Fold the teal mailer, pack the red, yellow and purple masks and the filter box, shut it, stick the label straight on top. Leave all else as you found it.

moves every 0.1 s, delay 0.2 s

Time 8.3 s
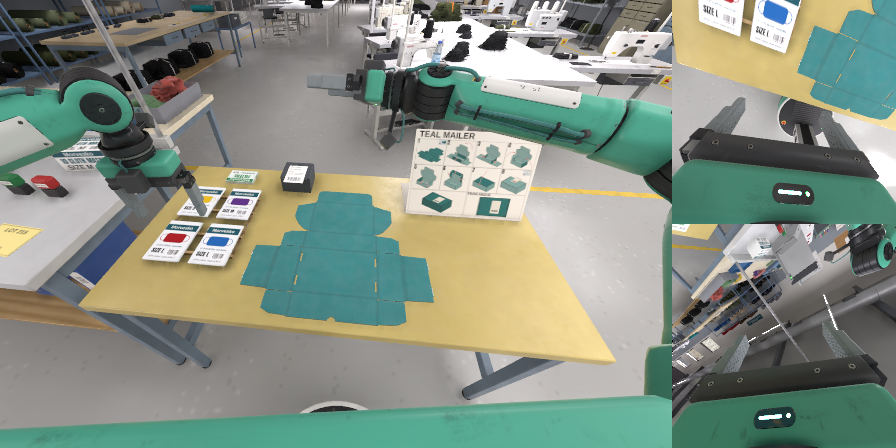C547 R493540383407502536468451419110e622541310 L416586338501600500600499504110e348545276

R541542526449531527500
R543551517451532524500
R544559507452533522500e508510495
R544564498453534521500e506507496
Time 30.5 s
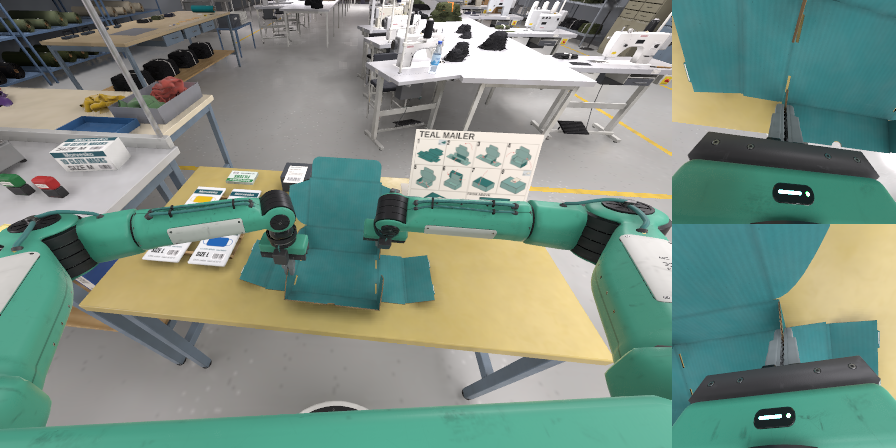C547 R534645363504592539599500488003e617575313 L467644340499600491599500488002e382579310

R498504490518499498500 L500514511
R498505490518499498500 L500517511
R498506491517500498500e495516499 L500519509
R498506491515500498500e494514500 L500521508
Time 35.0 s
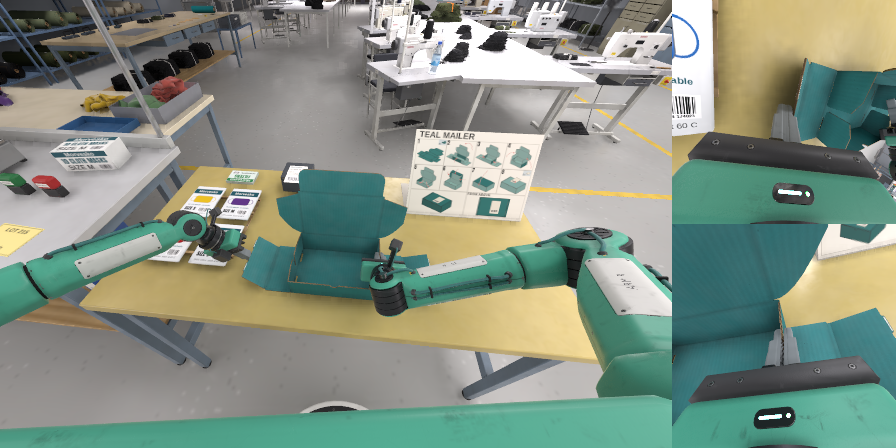C547 R533648355509553585599501489003e616590310 L436652358553584516585448491000e354585278

L531487502504496491523
L528489504506495491500
L525490505507494492523
L525492504506494493500e504504504
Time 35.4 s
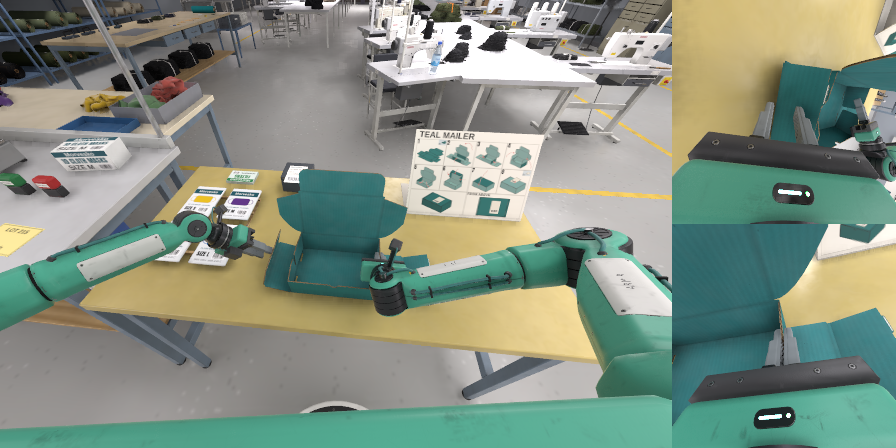C546 R533648356509553585599500489003e616590310 L448646359562575522578438492032e354587278

L527493503505495494505
L532494501504496497500
L538494498502498500500
L538495496501500504500
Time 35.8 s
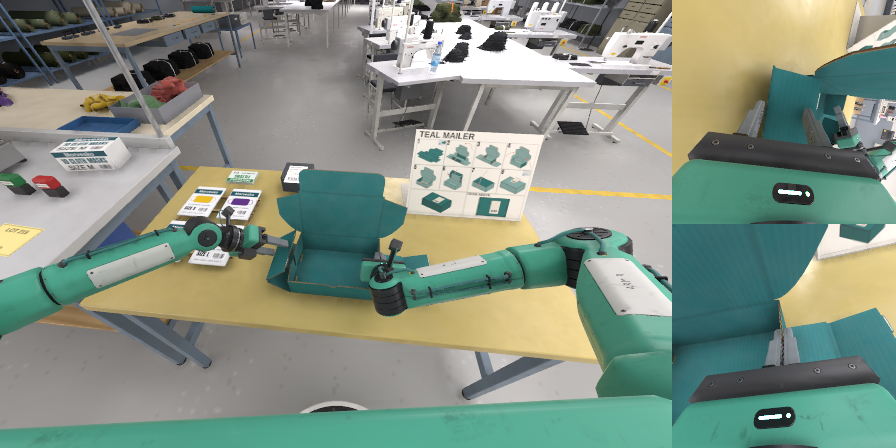C546 R533648356509553584599500489003e616590310 L458643360567567533572431492057e356589279

L532499496501500509500
L521504497501500513500
L512507499501500517497
L505511499502500519500
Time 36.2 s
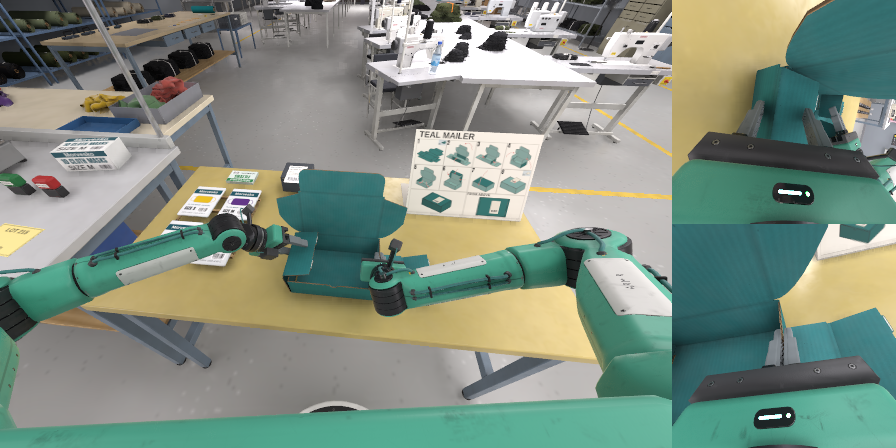C546 R532648355509553584599500489003e615590310 L472642359561571535578438491057e362591287

L502513500502500519495e519497522
L502517500502500519500e521498522
L502520500501500519497
L501520499501500519500
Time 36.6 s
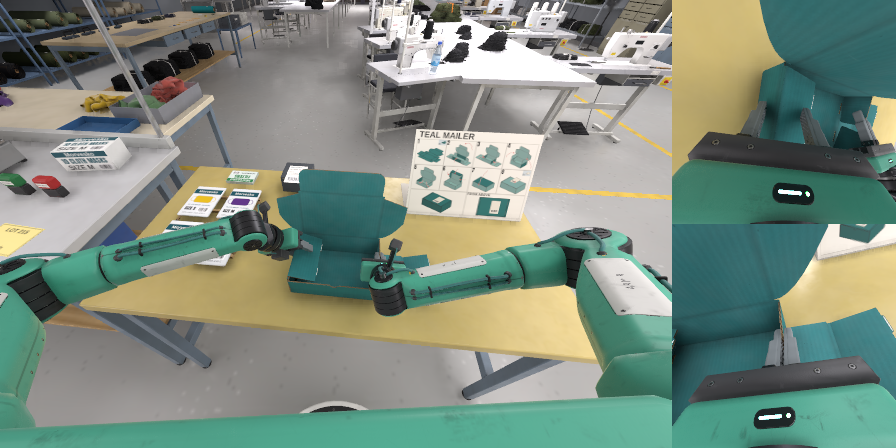C546 R533648356509553584599500489003e616590310 L474645359540584537592461490051e369591296

L501521500501500519487
L498516500502500518500
L499512499501500515490
L495509500500500510490
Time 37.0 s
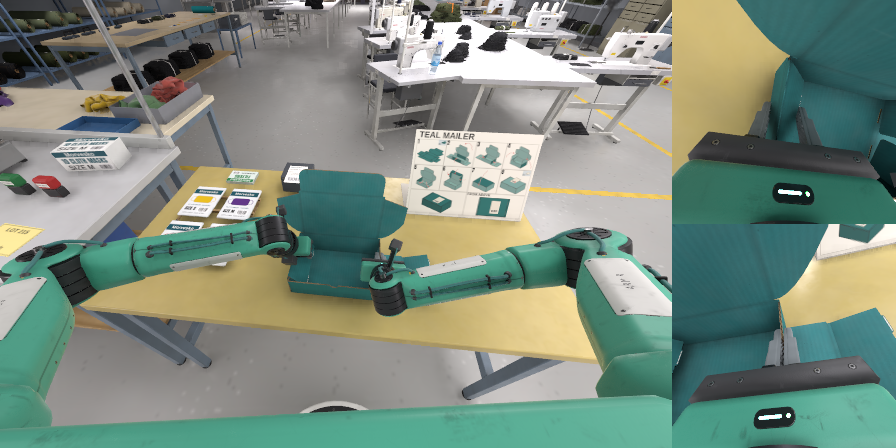C546 R533648356510553584599500489003e616590310 L473652359515590540599488490038e379591304

L493506500499500504490
L491503500499500500490
L492499500500500499490
L493497500500500500490
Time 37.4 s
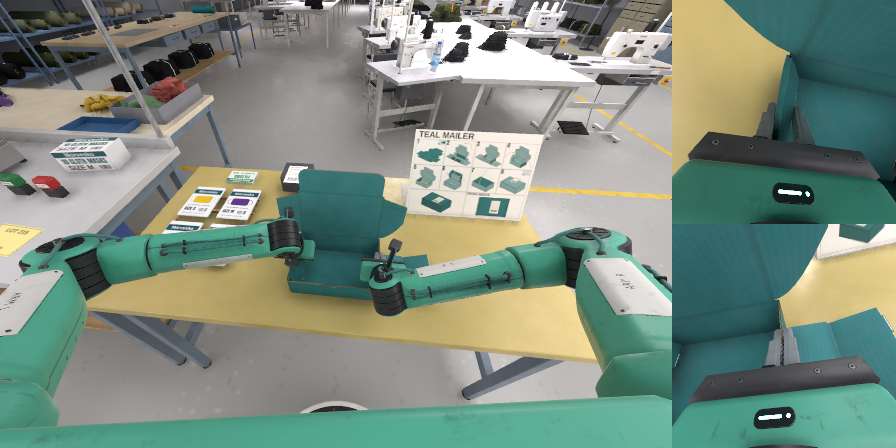C546 R532648355509553584599501489003e615590310 L471654359504591541599501490023e383590307

L495498500500500501491
L496504500500500501492
L498511500500500500494e501502500
L498516500500499500494
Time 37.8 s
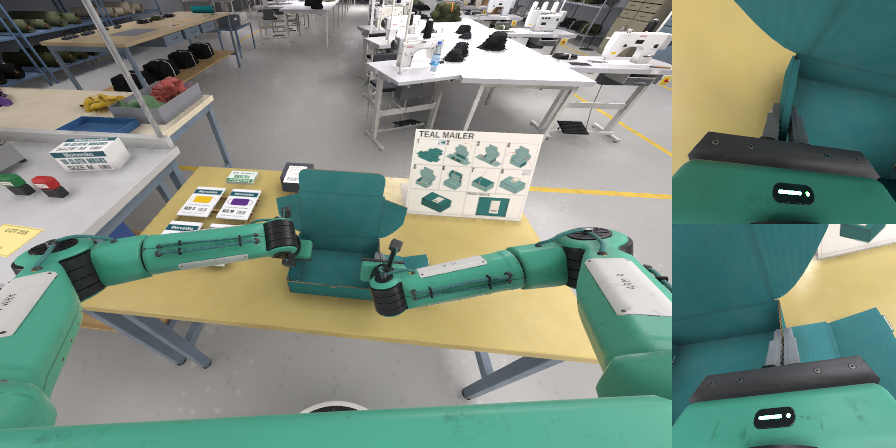C547 R532648355509553585599501489003e615590310 L470654359504591541599500489012e381590306

L499522500499499500495
L499527500498500500495
L499529499
L499525499
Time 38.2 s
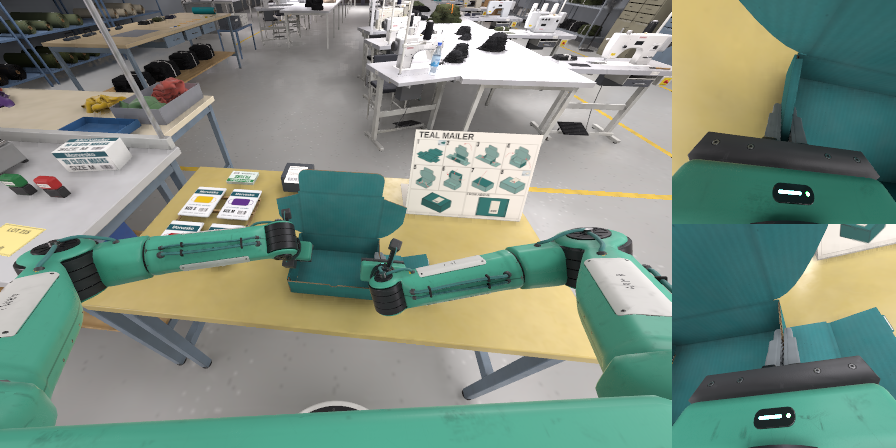C546 R532648356509553584599501489003e615590311 L469656361504591542599501489009e381590307

L499522499499499500510
L499521499499499499504
hold
hold
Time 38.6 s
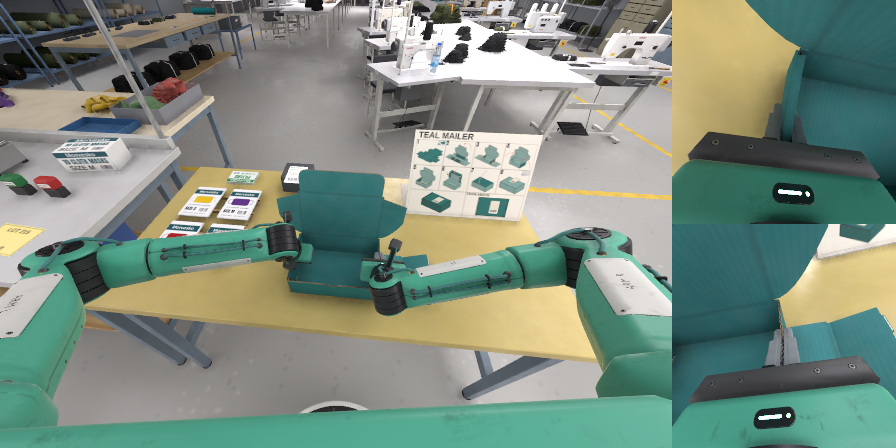C546 R532648356509553584599501489003e615590311 L469658361504591542599501489009e382592307

L499521499499499500500
hold
hold
hold
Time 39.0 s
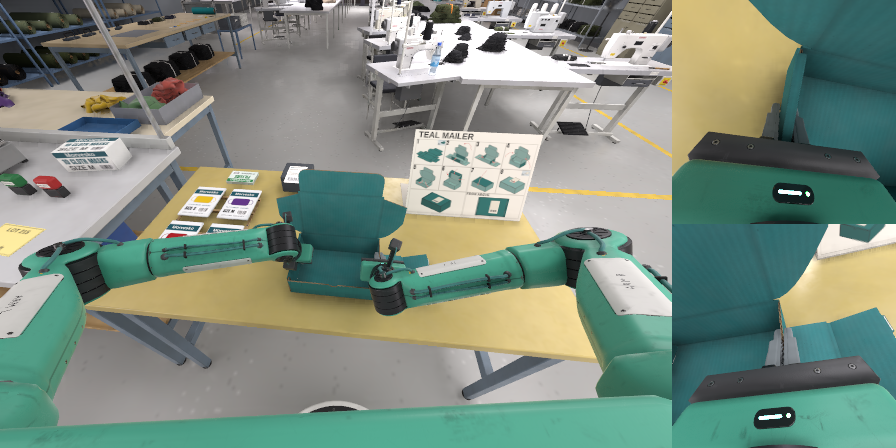C546 R532648356509553584599501489003e615590311 L469659361504591541599500489014e382592307

L497499501
L496485501503499501487
L497483502
hold
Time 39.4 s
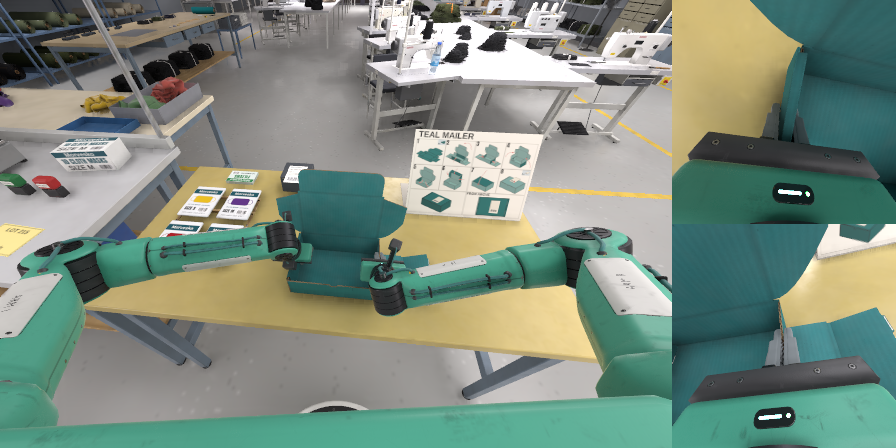C546 R532648355509553584599501489003e615590310 L469658359504592538599500489010e382591306

L500493501503500497500
L500496501
L500501501e495500496
L500507501e495503495
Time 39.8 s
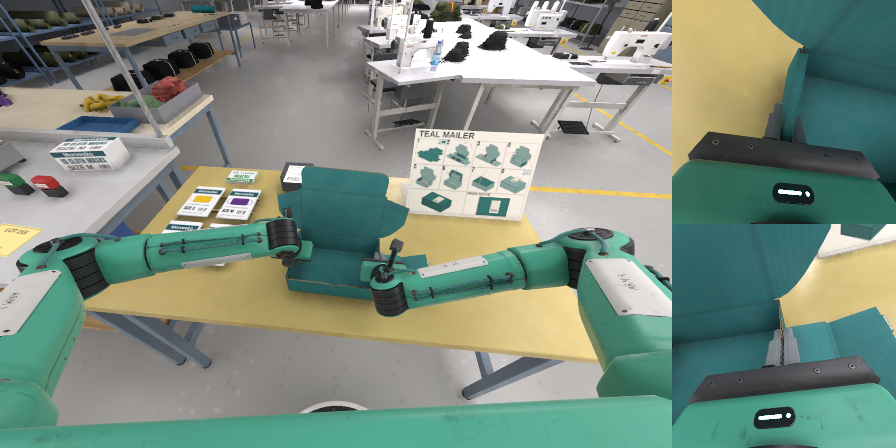C547 R532648355508553585599503489003e616590309 L469655359500592539599504490009e382590307

L500512501e497507494
L500514501e499509495
L500515501
L500519500
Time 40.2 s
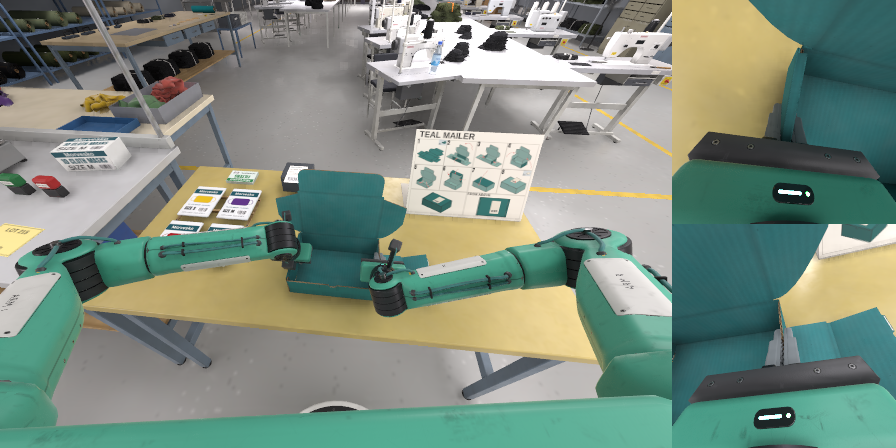C547 R532648355509553584599501490003e616590310 L469659359504592538599500489009e382591306

hold
L500520500502499500510
L500519500502499500504
hold
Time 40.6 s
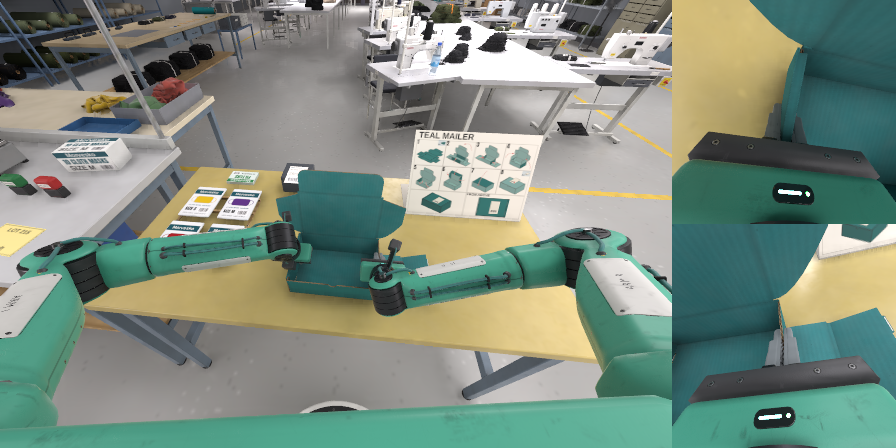C546 R532649356508553585599501490003e615590311 L469659360504592539599500489009e382591307

hold
hold
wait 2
R500500501500500500500
hold
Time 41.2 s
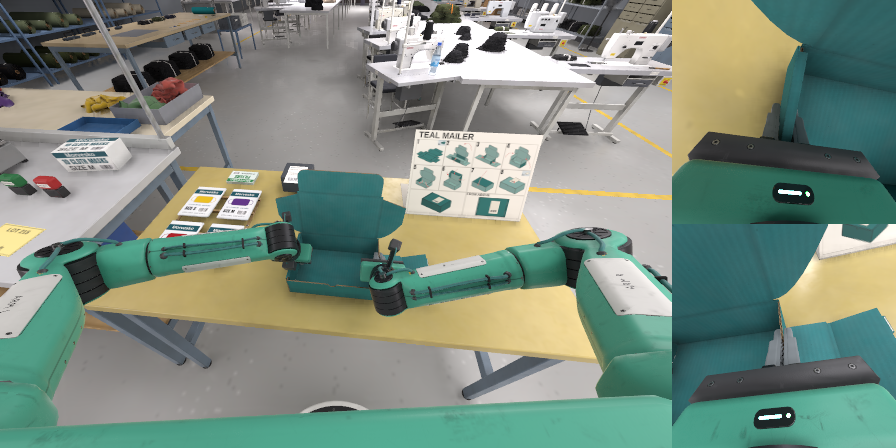C546 R532648356508553585600501490003e615590311 L469659360505592539599500489013e382592307

hold
hold
R500501500501500500520 L499512500503499501487
R501500498501501500522 L499507500
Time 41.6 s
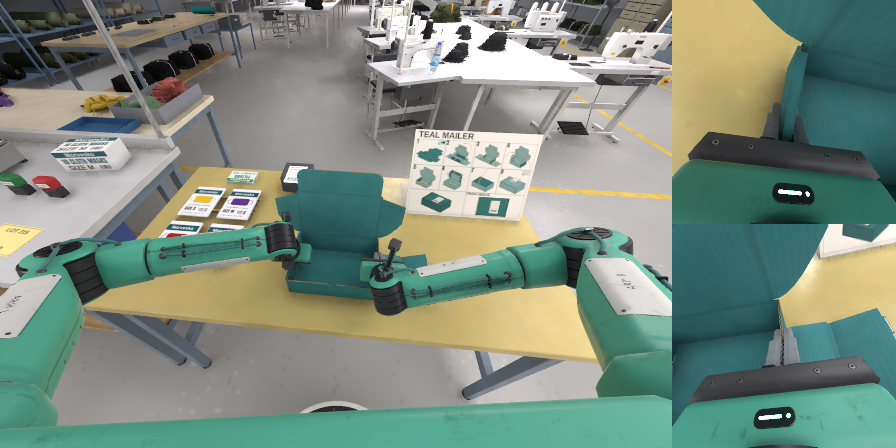C546 R532648356508553584600501490003e615590310 L469659360505592539599500489013e382592306

R501494488500502499500 L499504500
R503486477500501500500 L500501500
R511478472496499503500e517488491
R521477473492498506492e532479482
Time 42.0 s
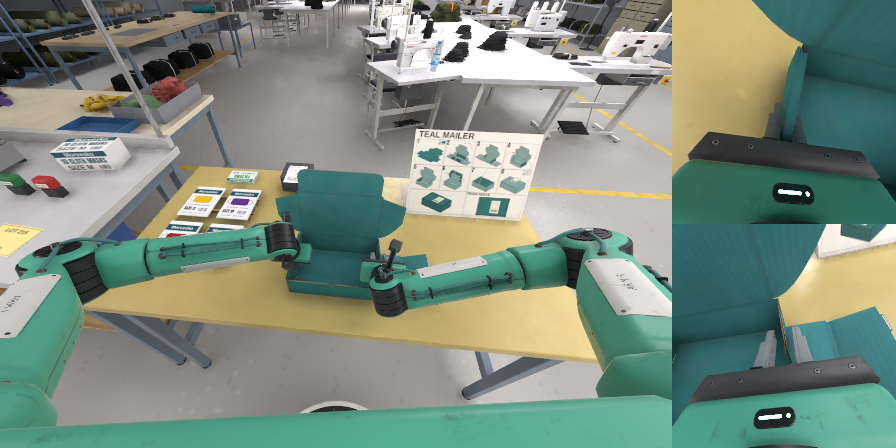C547 R532647353509553584599500489025e615590309 L469659359504592539599500489009e381591305

R530483483488498508500e543471473 L500501500
R535491492485498509487
R537495497484497510500
R536496498485497511497
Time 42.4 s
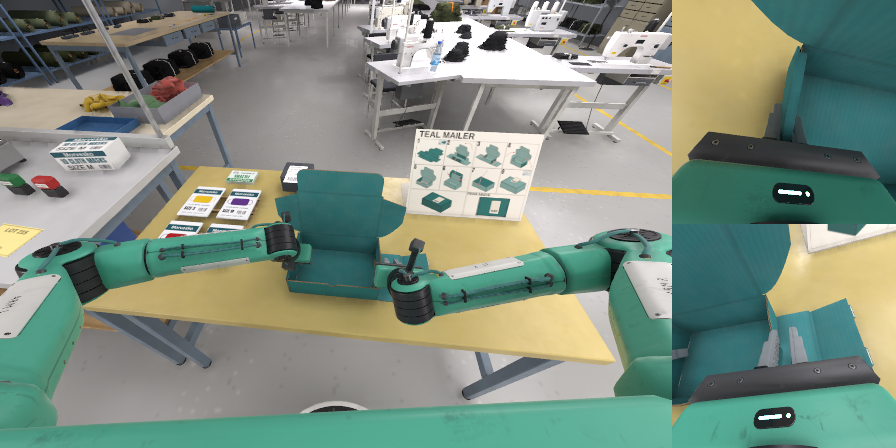C547 R539639343503562578599507491017e628583302 L469659359504592540599500489009e382591305

R536496497485497511500
R536496497484497511495
R535500498484497511500
R533506499484496510500
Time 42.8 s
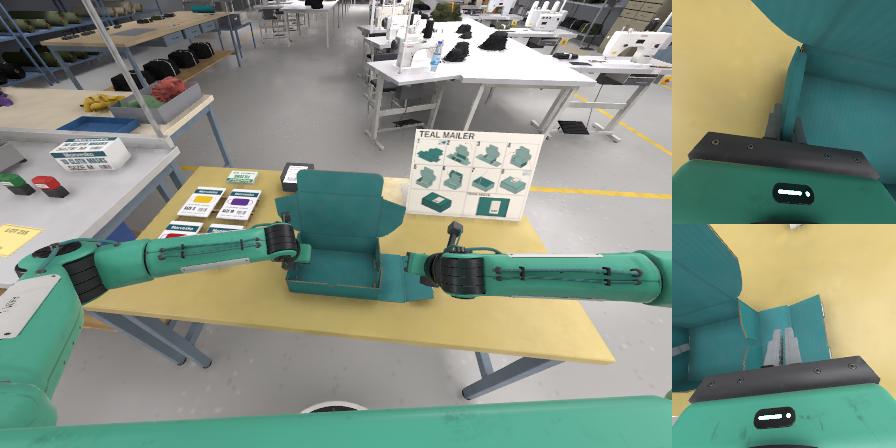C547 R554637342489577563598520492005e646571282 L469659359504592540599500489009e381592305

R529515500484495509500
R527522501484494509500e506492487
R524529502484494509500e501497498
R519533503486495508500e497504507
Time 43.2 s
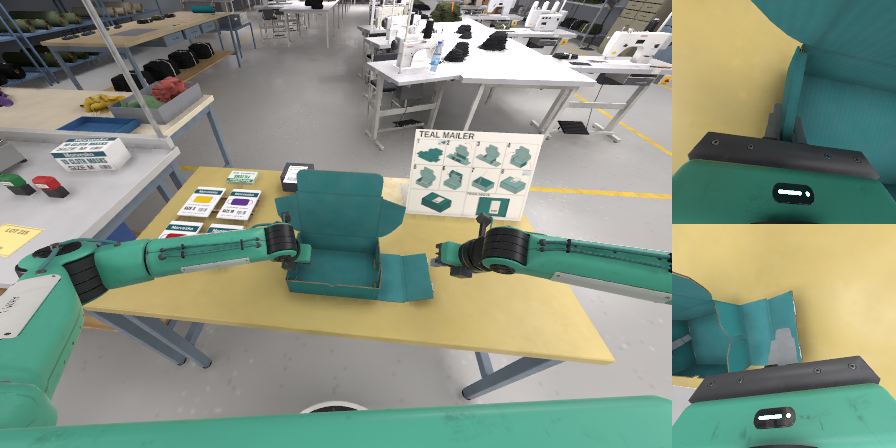C547 R568640342474587543594533491000e654564267 L468659359504592540599500489009e381592306

R508536502490496506500e494507515
R498531502495498503500
R489519501499499501500
R483508500500500502500
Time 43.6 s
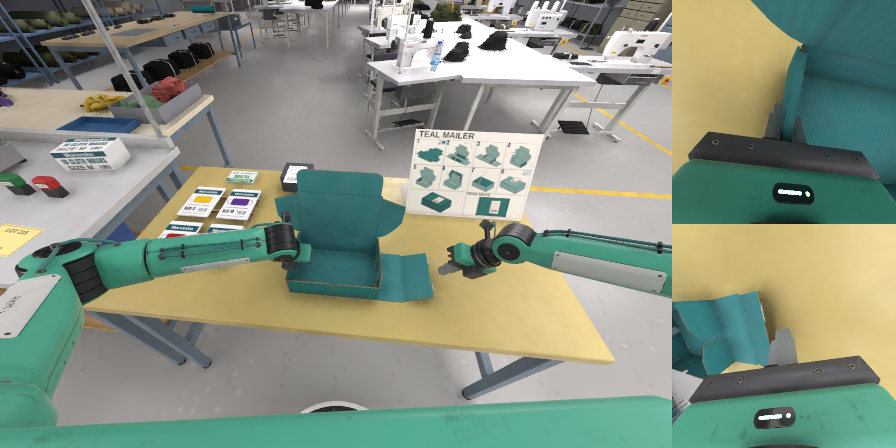C547 R576653343461589523590542491000e654564268 L468659359504592539599500490009e381591305

R482499501501500503500
R482494502502501504500
R482486502503501506500
R482480501503501508500
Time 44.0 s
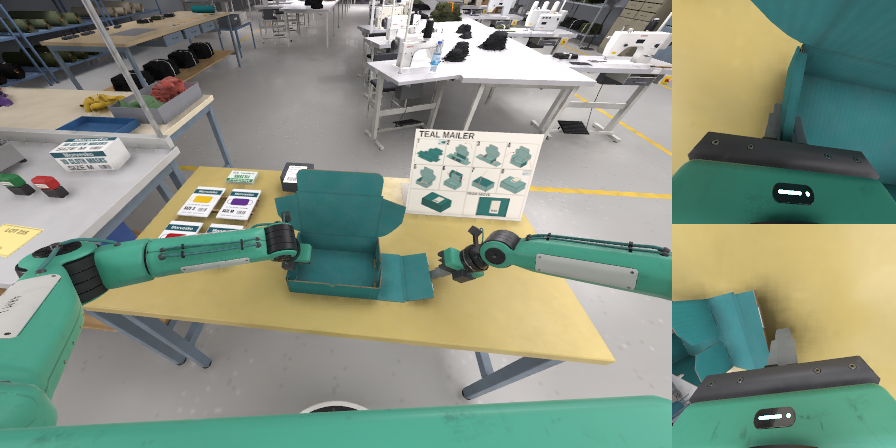C547 R572659344458588522589544491000e652566273 L468658359504592540599500490009e381591305

R477478503504502509500
R472480504505503509510
R470484506506503508500
R472487507506504508524
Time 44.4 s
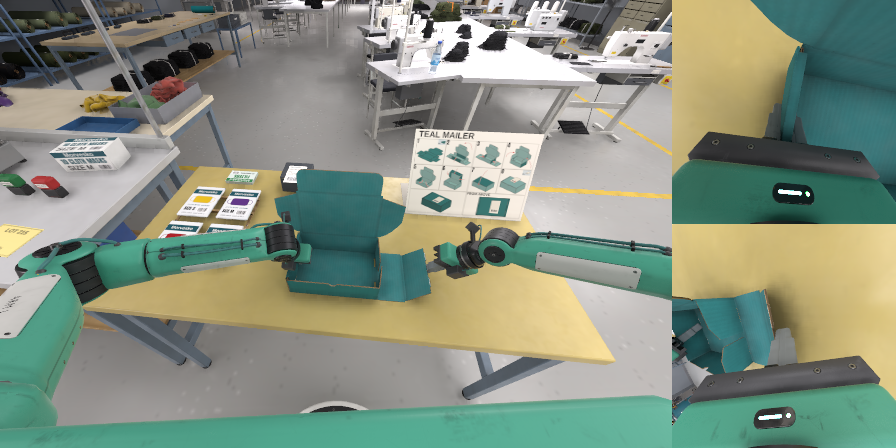C547 R563651345450582527583554491000e652566272 L468658359504592540599501490009e381591305

R474490509507505507500
R477491509508505507523 L502501499502501499500
R476492508508505506500
R473493506506505505505
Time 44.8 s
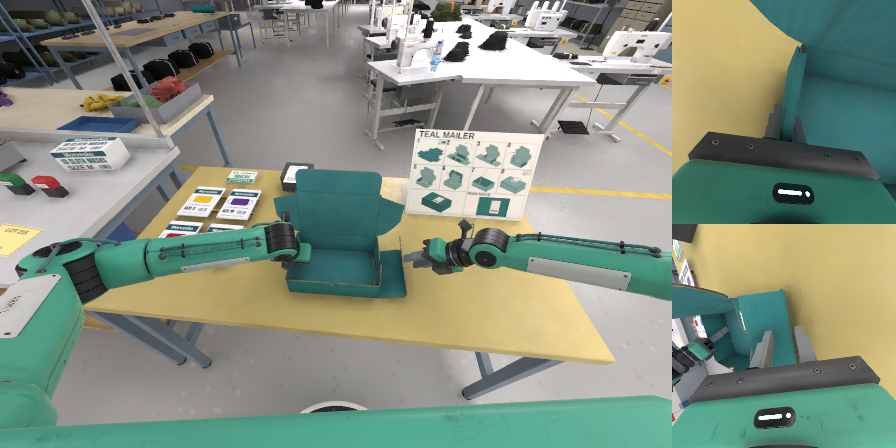C547 R552646348443573537577564492032e650569275 L468659359503592539600501491009e381591305

R466493505504504502500e486518519
R461494504501502498500
R464496503500500494500
R472500502499500490500
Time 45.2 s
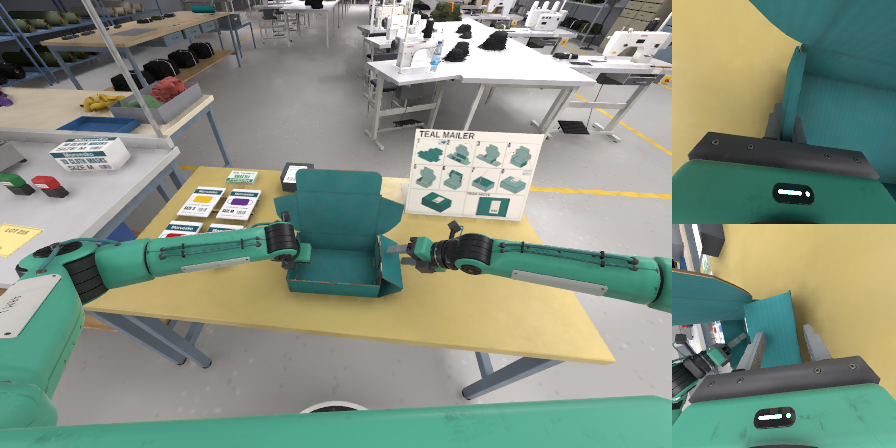C547 R541643352441566547572569493057e647575279 L468659360503592539600501491009e381591305

R482504501499500485500
R490507500499500482496
R496511499498500481500
R498514499498500481497
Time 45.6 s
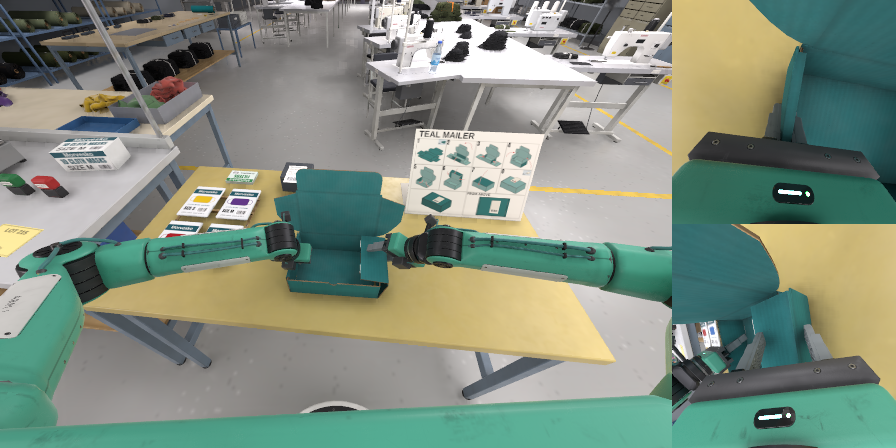C547 R529643353451574546581559492058e639579291 L468659359503592539600500490009e381591305

R500517499498500480500e473500527
R500518500498500480496e472499527
R501517499498500480500e470500526
R502516499498500481488e469501524
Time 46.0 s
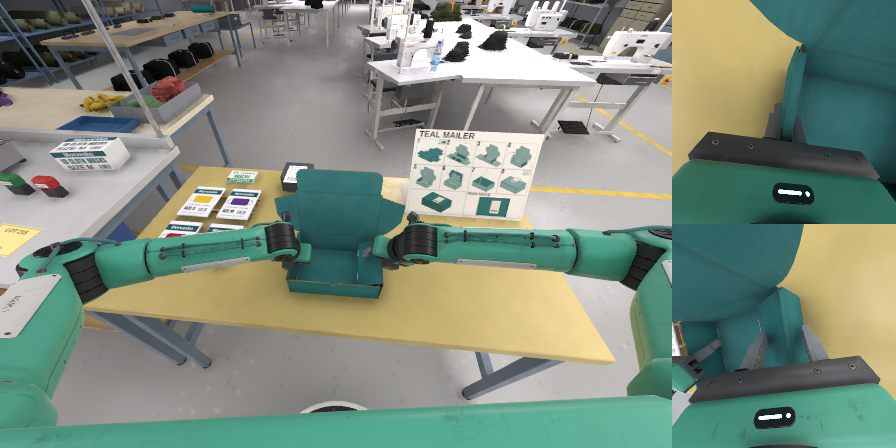C547 R528648353473586544593535491052e629579301 L468659359503592539600500490009e382591305

R504511499499500482500e474499520
R507507499499501485482e479498515
R510503498499501491500
R510500498499500497490
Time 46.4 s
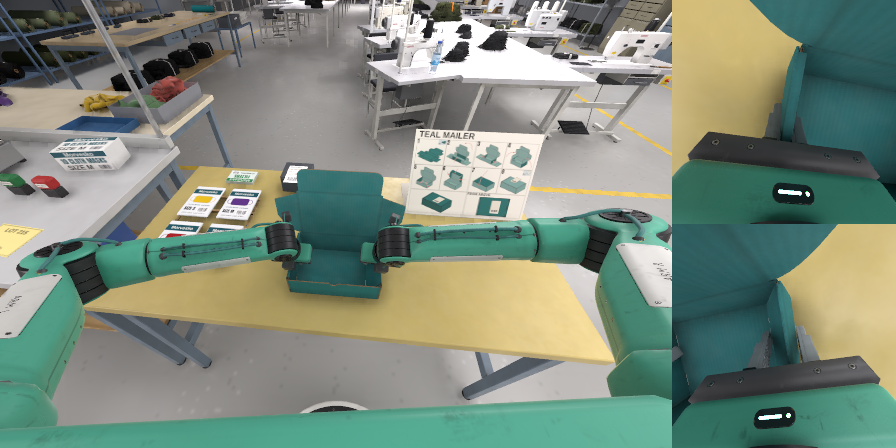C547 R529654353496591542599508491037e618579311 L469659359504592539599500490009e382591305

R511498499500500499490
R509496499500500499492
R507497499500501499493
R505499500500501499494
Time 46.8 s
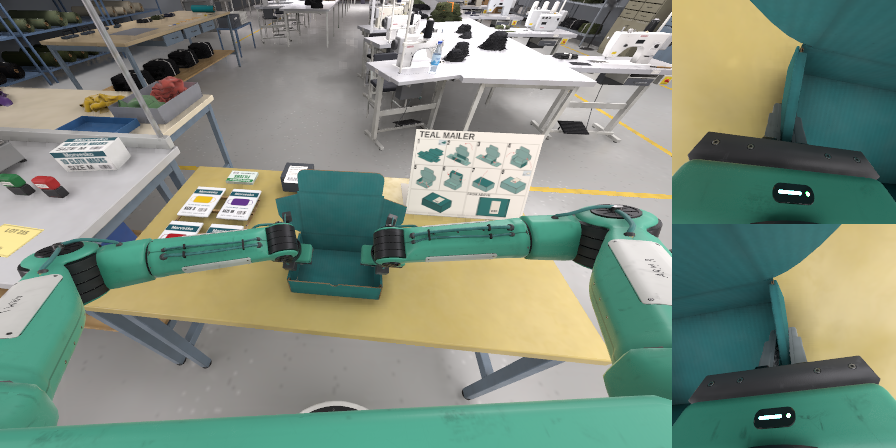C547 R531655352503591541600501490015e617578312 L469659359504592539599500489009e382592305

R504505500500500500495
R504511500500500500495
R504516499
R504520499
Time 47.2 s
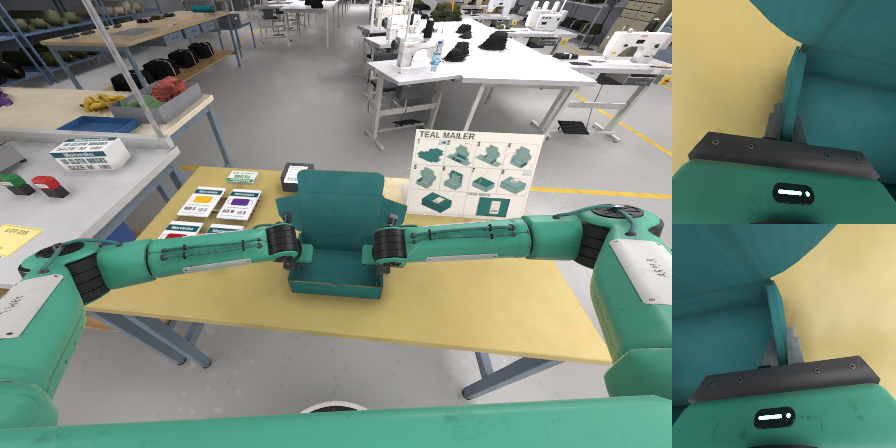C547 R532655352504591541600500490009e617578312 L470659359504592540599500490009e382592305

R504525499
R504527499
R505526498
R505523499499500500510
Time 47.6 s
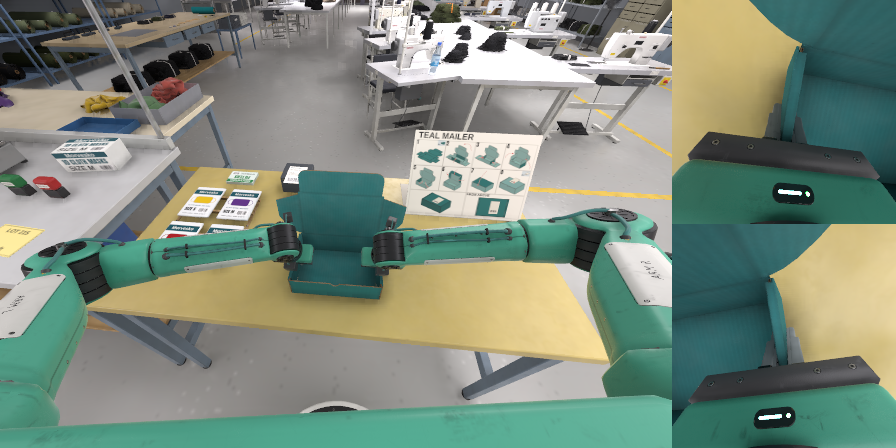C546 R532658354504590543600500490010e617580313 L470659360503592539600500490009e383592307

R505521500500501500503
hold
hold
hold
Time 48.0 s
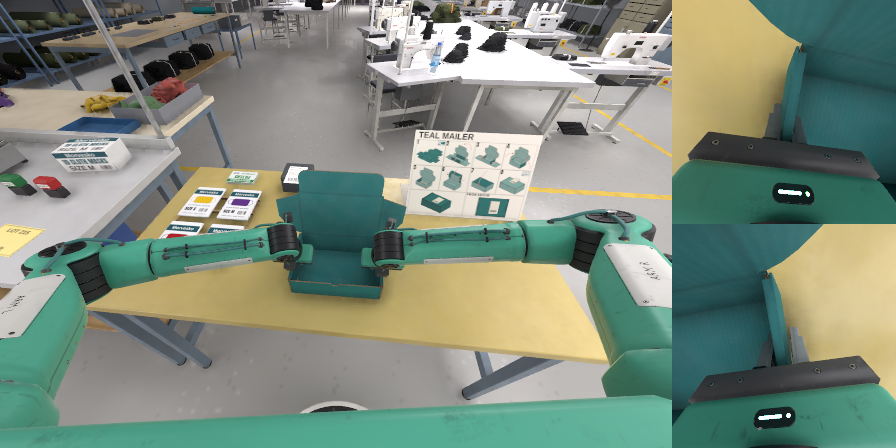C546 R532659353503592539600501490014e617581313 L470659360503592539600500490009e383592307

hold
R503509500501500499493e499501501 L499499500501500500505
R501501500500500500500e500498501 L501498498
R499500500e501499500 L502498498500500500500
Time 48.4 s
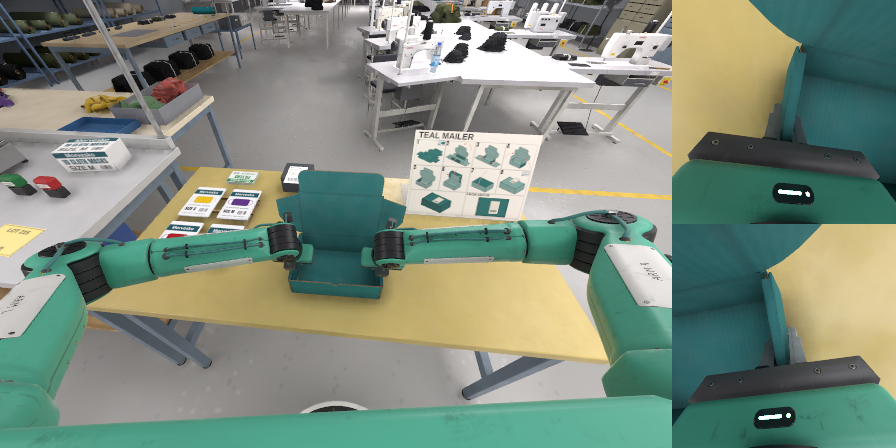C546 R532659353503592539600501490014e617581313 L470659360503592539600500490009e383592307

R499498500 L501496498
R496491501 L499489500
R492483505 L495483503
R482484513 L485485512
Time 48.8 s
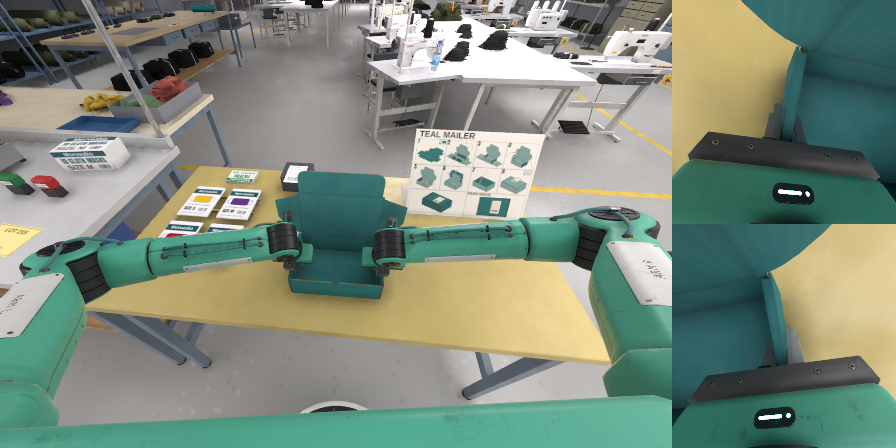C547 R532658352503593538600501490010e617579312 L469658358503592539600501491009e382591306

R472492520 L475492520
R466497524e466501519 L469498525500501500500
R464498526e463501519 L468499527
R465498525501501501500e463502517 L468499527500501500500
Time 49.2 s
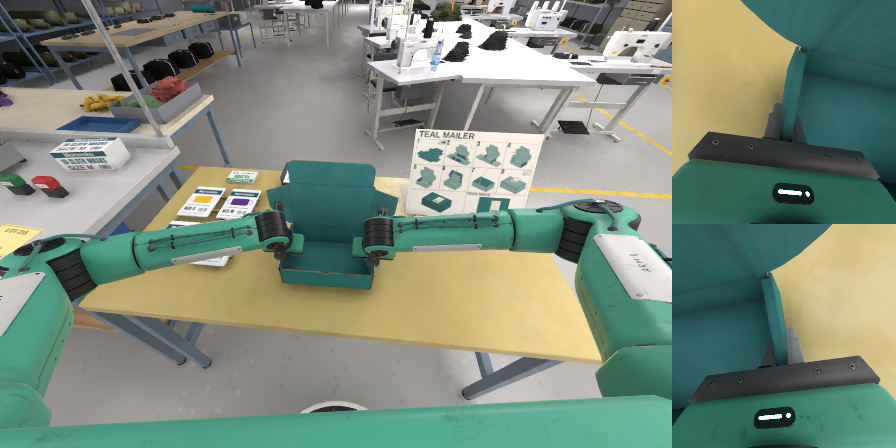C547 R524654358503592538600501490010e611578316 L462653365503592539600501490009e378588304

R466498524 L470499526
R468498523 L472498523e494492498
R473498519 L477499519500500500500
R483498511501500501500 L487499511
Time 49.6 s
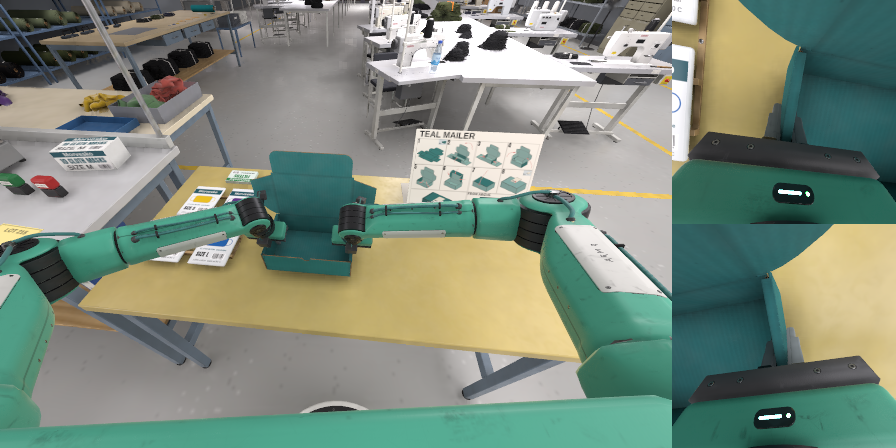C547 R511654369504592538599501489010e597579323 L448653376503592539599501489009e374585301

hold
hold
L504498499
R499500499 L503500499
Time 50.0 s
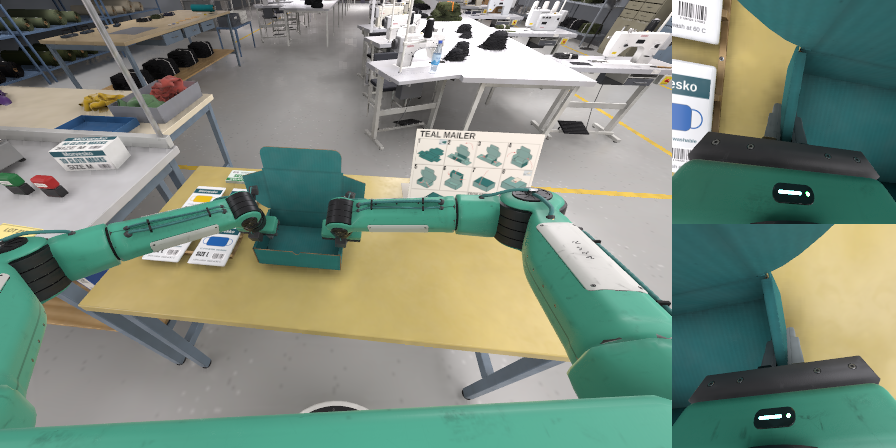C547 R506654373504592538599501489010e590579325 L443653381503592539599501489009e372583300

R499508500 L503509499
R499516499 L503516499
R499513499 L503513498
L503505498
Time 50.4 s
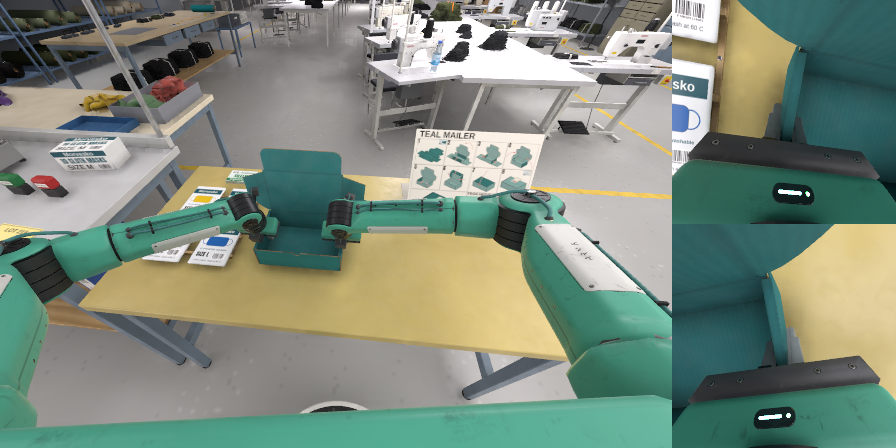C547 R506656373504592538599501489010e589580325 L443656381503592540599501489009e372584300

hold
hold
R500501499 L504498499500500499523
R500502500501500500500 L503493498500500499524
L502479496
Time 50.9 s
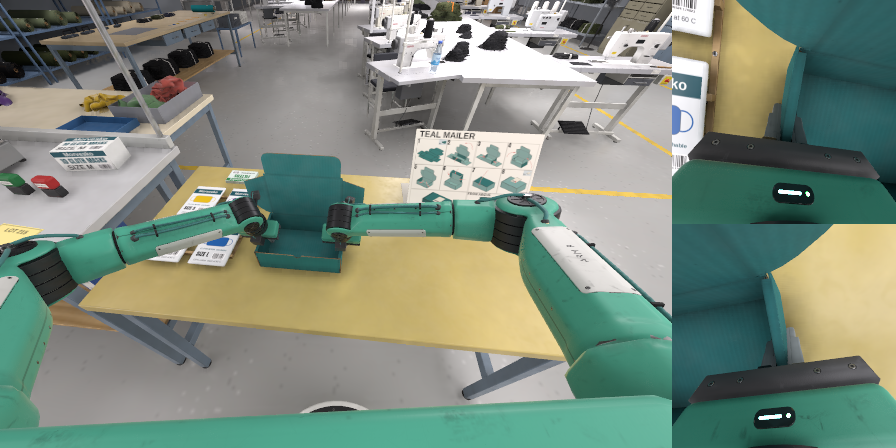C547 R505658373504593538599501489010e589582325 L443658381503592539599501489009e373585300

L500465493e493483500
L499452491
L496446489501499500500
L483451486502493495500
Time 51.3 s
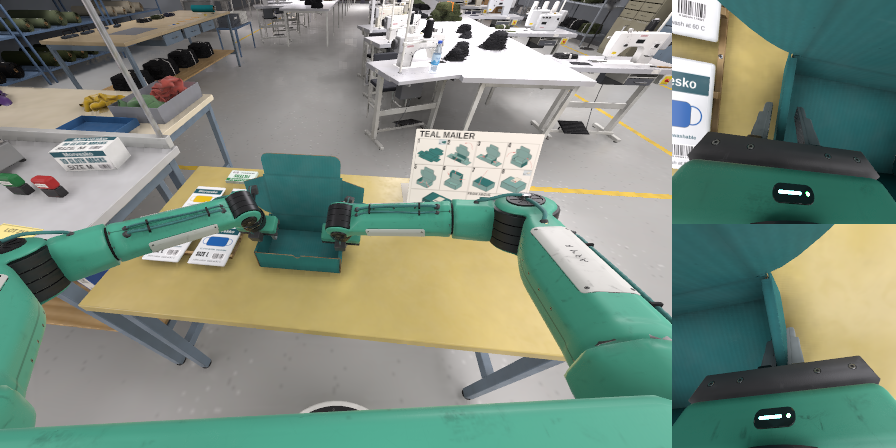C547 R505659373504593537599500489010e588582325 L443650379504592539599500489033e371582300

L468463484502486490503
L455481484503480485500e464492458
L451495485504477483500
L448503485505476482500
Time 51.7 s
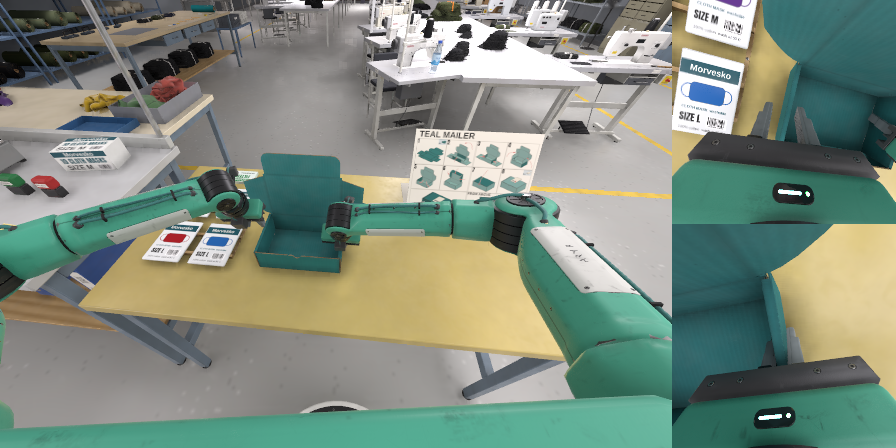C547 R505659373504593537599500489010e588582325 L436631374506591542600493499037e361574293

L448506486505476482500
L448508486504476482500
L449510486504476482497
L448512485505476483500
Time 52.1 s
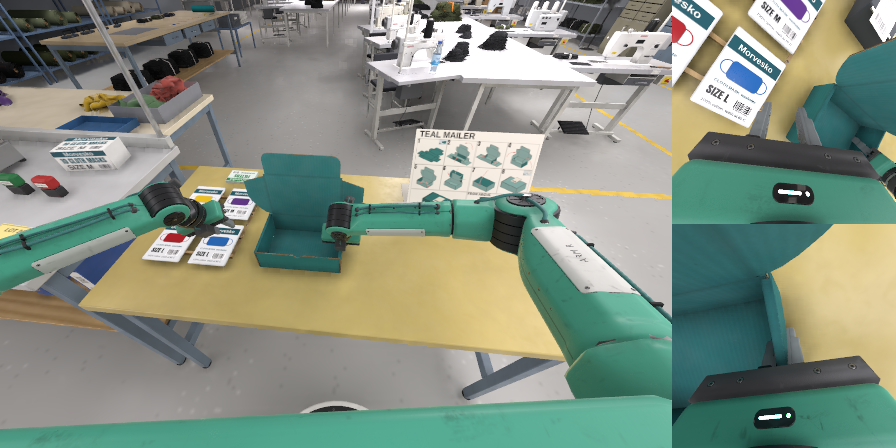C547 R505659374504593537599500489010e588582325 L415631368513585551589468531036e347573271

L447512485505476483500
L448511486505477483500
L448511486505477482500
L448511486504477483500
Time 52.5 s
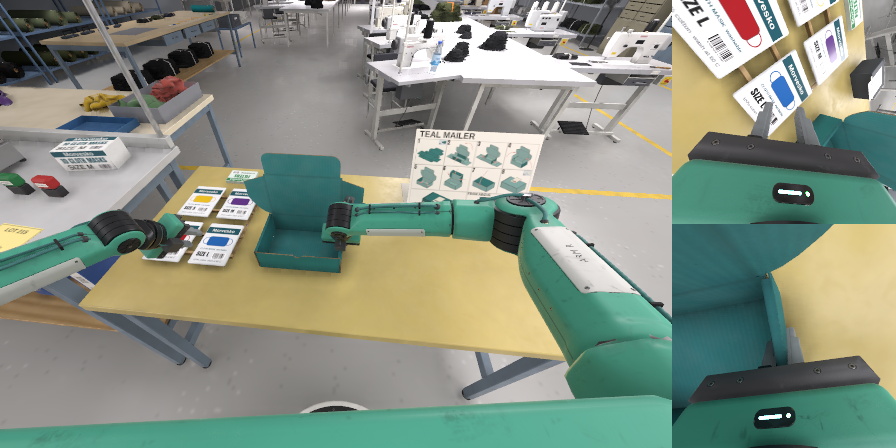C547 R505659374504593537599500489010e589582325 L393636363515578561563445555033e340570251

L449511486504477484500
L456509488504479485500
L464508490503483488500
L479504494502491493500
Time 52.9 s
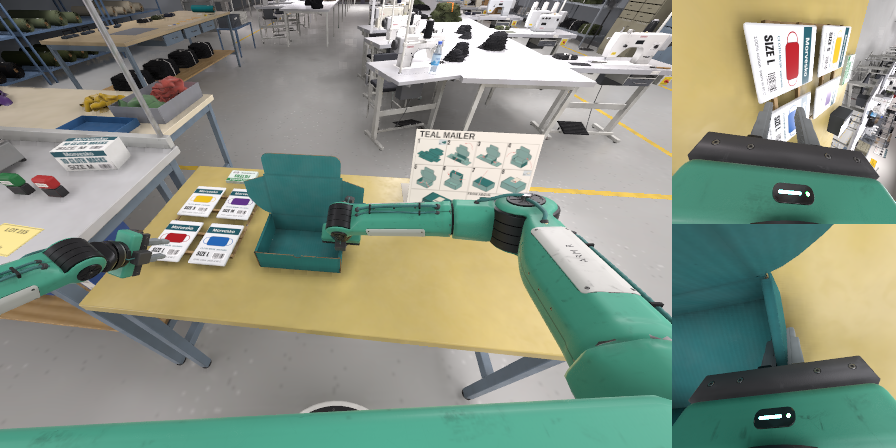C547 R505659374504593537599500489010e589582325 L370641357511570570526430566033e337565238

L493501497501497498500
hold
hold
hold
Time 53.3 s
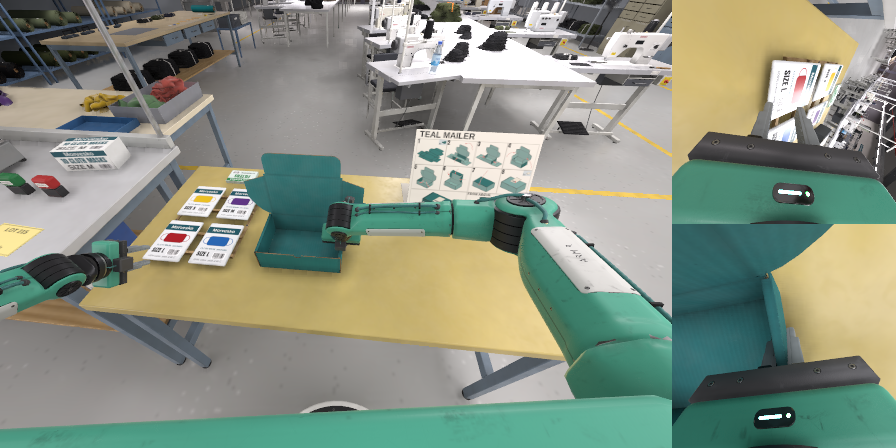C547 R505659374504593537599500489010e589582325 L360643355508567574507425566033e337563234

hold
L502498500
hold
hold
hold
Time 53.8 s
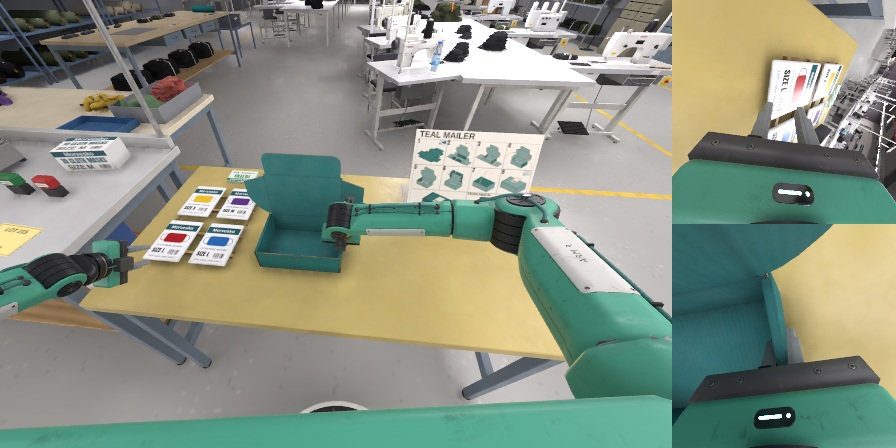C547 R505659374504593537599500489010e589582325 L360643355508567574507426566033e337563234

L503514506
L504527513e503518522
L504530513
L502521509500500500500
L502514505
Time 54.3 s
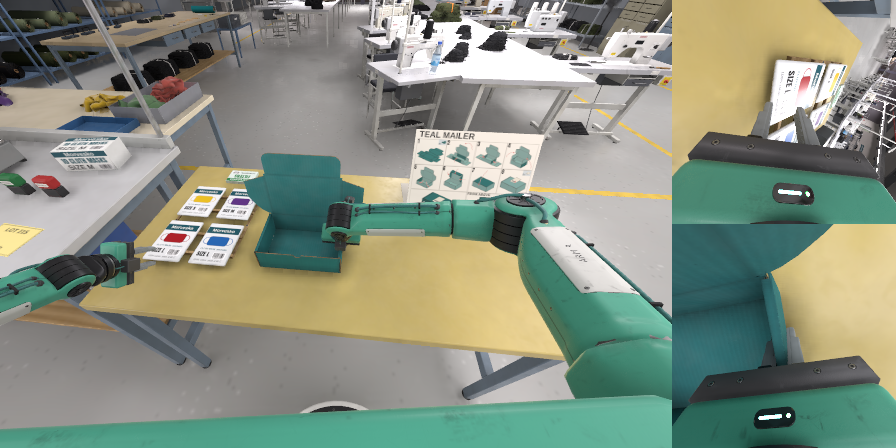C547 R505659374504593537599500489010e589582325 L361649358508567574507426567033e337567239

L502506506
L502502508
L502502510
R501501500501500500500 L502502508500500500467
